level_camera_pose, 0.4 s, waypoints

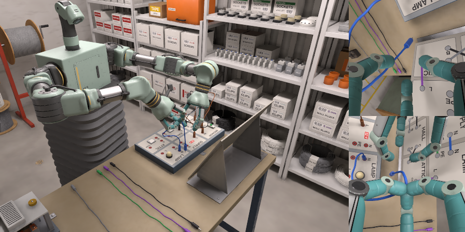R 13 549 890, 58 76 28, 43 0 -90, 0, tips 0 -9 133, 6 4 134, -6 4 134. L 68 601 944, -27 90 -35, 54 44 72, 40, tips 0 28 146, 25 -14 146, -24 -14 147. Base. Camera 841, -1 50 86, 100 1 0
R503637472558576528543500410000t500500500i500500500m500500500 L517650486473590465554544572040t500500500i500500500m500500500 B500500500

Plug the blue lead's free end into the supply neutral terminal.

Rt500506496i491494493m509495492 L515657484473590465554544572030t500496500i497502500m506504500
